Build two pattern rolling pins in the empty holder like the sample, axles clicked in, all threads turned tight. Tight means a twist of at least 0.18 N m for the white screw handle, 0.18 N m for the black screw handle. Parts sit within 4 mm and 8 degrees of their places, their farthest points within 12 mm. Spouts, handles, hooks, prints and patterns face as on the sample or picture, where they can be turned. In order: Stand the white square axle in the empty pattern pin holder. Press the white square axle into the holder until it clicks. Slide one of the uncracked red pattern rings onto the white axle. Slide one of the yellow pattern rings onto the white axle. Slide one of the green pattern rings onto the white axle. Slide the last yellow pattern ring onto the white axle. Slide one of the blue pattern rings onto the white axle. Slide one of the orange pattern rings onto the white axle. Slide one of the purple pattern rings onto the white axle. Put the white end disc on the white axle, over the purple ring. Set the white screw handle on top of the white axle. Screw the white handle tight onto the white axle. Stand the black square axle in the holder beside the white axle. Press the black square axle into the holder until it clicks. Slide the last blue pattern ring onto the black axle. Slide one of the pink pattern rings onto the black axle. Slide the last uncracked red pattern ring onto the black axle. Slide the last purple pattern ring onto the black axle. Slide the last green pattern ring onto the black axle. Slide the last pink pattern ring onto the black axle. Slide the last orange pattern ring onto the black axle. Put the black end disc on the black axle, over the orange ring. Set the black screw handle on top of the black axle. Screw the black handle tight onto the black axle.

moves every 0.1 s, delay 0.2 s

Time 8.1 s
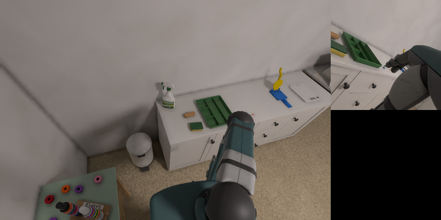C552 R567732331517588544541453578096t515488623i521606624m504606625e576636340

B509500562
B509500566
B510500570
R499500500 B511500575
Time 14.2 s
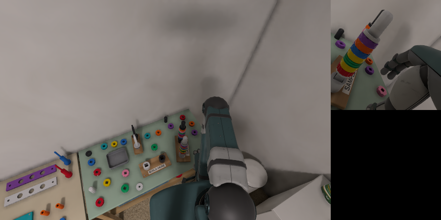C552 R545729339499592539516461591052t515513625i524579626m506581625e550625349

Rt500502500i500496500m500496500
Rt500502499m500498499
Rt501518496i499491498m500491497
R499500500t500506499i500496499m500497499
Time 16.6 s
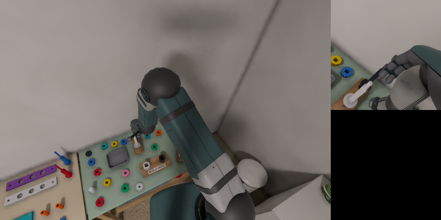C552 R456707371491599495452500588038t515520624i524573625m507573625e498573323

R498510501500500500500
R500504500
hold
hold
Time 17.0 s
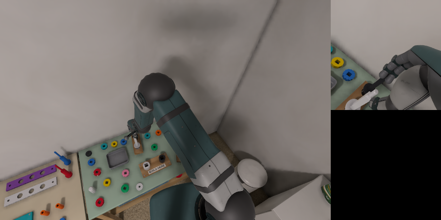C552 R453711372491599495451500587038t515520624i524573625m507573625e496577325

R500507500500501501500
R500515500499502501500
R500523501499502501500
R501527501
R501526500
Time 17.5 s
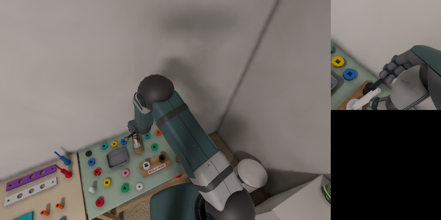C552 R453715372490599494453501588038t515520624i524573625m507573625e494582327

R500521500
R500513500
hold
R501501500
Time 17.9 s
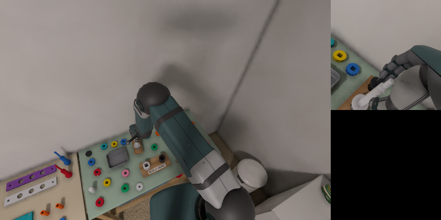C552 R453726372490599494453501588038t515520624i524573625m507573625e493590329

Rt500505500i500496500m500495500
R500500500
Rt500505500i500495500m500495500
Rt500504500i500495500m500495500
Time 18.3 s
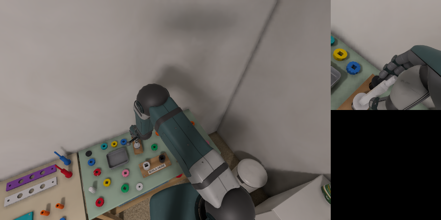C552 R453726372489599494453500588034t515522624i524571625m507571625e492591330

Rt500504500i500495500m500495500
Rt500504500i500495500m500495500
Rt500504500i500495500m500495500
Rt499504500i500495500m500495500
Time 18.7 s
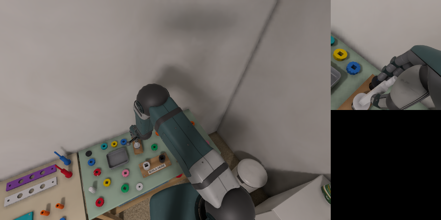C552 R453726372489599494453500588022t516528624i524565625m507564625e492591330

Rt499504500i500495500m500495500
Rt500505500i500495500m500495500
Rt500505500i500496500m500497500
Rt500503499i500499499m500499499
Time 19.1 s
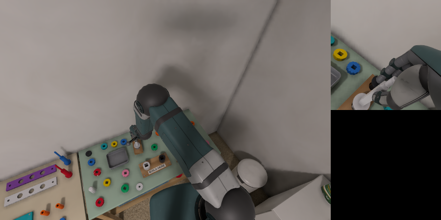C552 R453726372489599494453500588012t515532625i524559625m507558625e492591329

Rt500504498
hold
Rt500505499i499497500m500496499
hold
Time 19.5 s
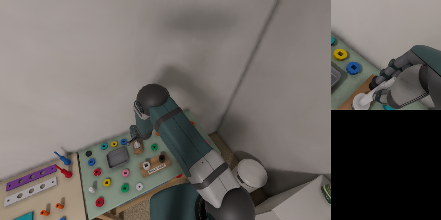C552 R453726372490599494453500588011t515533624i524559625m507558625e492591329

hold
R500500500502496498500
R499500500503492495500
R498500499505488493500
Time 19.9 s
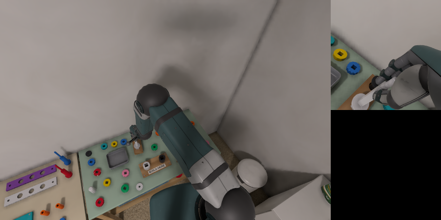C552 R453726372490599494453500588010t515533625i524558626m507557626e492591329

R498500499506485492500
R498500499506486492500
R498500500505488493500
R499500500503492496500
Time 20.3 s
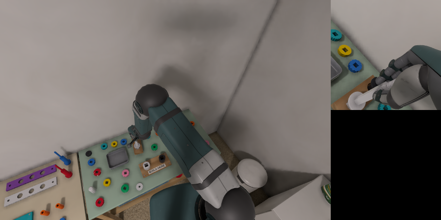C552 R453726372501600502437500577010t515533625i524558626m507557626e491590329

hold
R501500500500499500500
R501500500500500500500
R501500500498503502500
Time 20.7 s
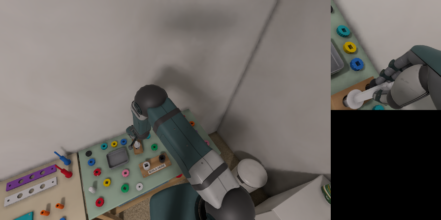C552 R453726373506600506430500571010t515533625i523557626m507557626e491590328

R501500500497506503500
R501500501498505503500
R500500501499503502500
R500500500
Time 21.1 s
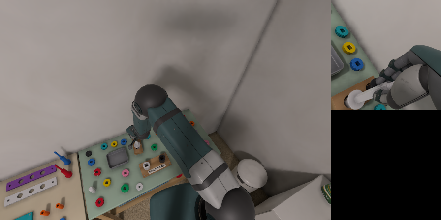C552 R453726372504600503434500575010t515533625i523557626m507557626e491591329

hold
hold
R500500500502496498500
R500500499504492496500
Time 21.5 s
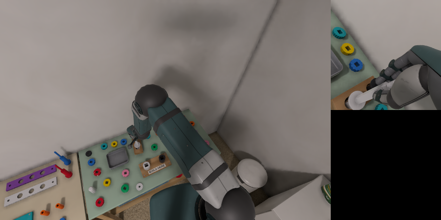C552 R453726372502600503435500576010t515533625i523557626m507557626e491591329

R499500499505490495500
R499500499505490495500
R500500499503493496500
hold
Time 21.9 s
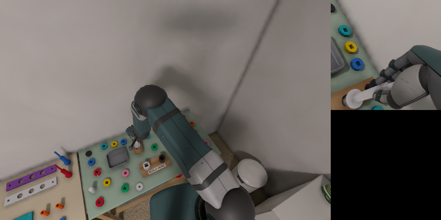C552 R453726372508599510425500566009t515533625i523557626m507557626e491591328

hold
hold
R500500501499503502500
R501500501497506503500
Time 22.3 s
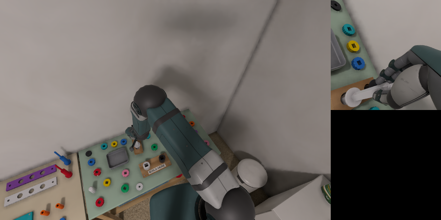C552 R453726372510599511424500564009t515533625i523557626m507557626e491590328

R501500501497505502500
R501500501498503501500
hold
hold
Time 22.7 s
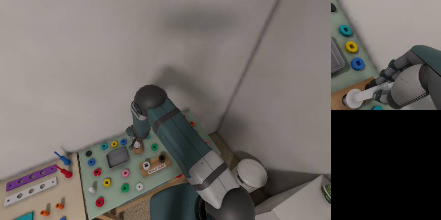C552 R453726372507600507428501570009t515533625i523557626m507557626e491591328

Rt500506498i500498499m499496498
R500499500t500510497i500496498m499494497
R500493500
R500485499
R502474497i499499500
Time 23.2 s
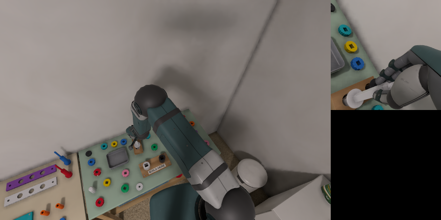C552 R453726372507600507428501570007t515534624i524556625m506557625e491589328

R504466494
R510469483500499500500
R516477472
R520486465500499500500
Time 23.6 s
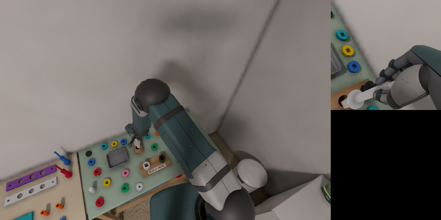C552 R454714370507600507428500569007t515535624i523556625m506557625e494577324

R522492461500498500500
R522495460500498500500
R521496461499498500500
R518502466499498500500
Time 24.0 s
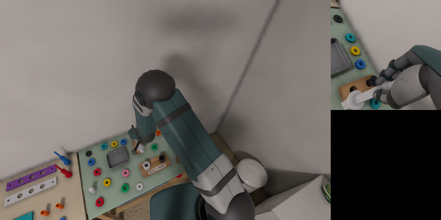C552 R463708354506599508426499568007t516535624i523556625m506557625e496569319

R514510474
R508514486500499500500
R503514495
R500508499
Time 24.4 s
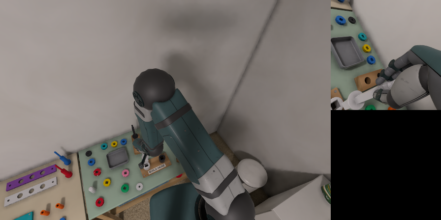C552 R471710341506600507425500566007t516535624i523556625m506557625e494571319

R500503499
hold
hold
R496501498500499499500
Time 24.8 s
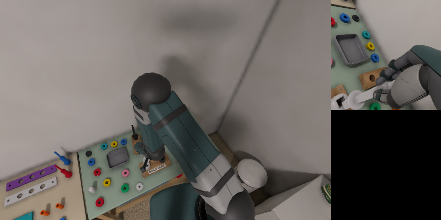C552 R471714341506600508425500566007t516535624i523556625m506557625e493573319

R493503496500497499500t498508498m500493497
R494503496500498500500
R497501498
R499500499
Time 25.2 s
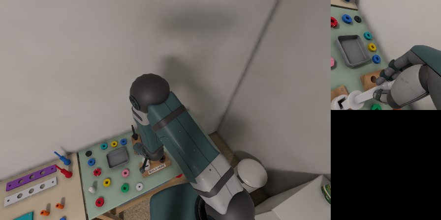C552 R469714339507599508423500564007t515534624i523556625m507557625e491574319

hold
hold
hold
hold
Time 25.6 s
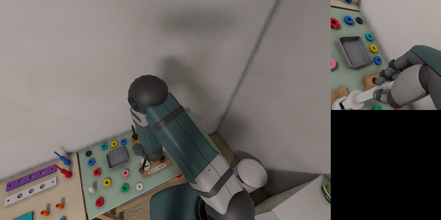C552 R468715339506600508423500564007t515534624i523556625m507557626e491574318

R501503499
R502506499
R503508501
R503509503500501500500
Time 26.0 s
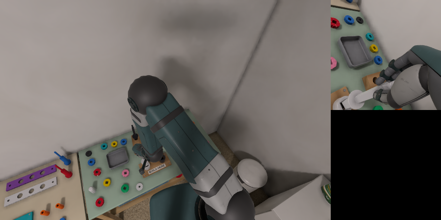C552 R469716339506600508423500564007t515534624i523556625m507557626e491575319

R503510504
R504511504500501500500
R503512502500501500500
R501512501
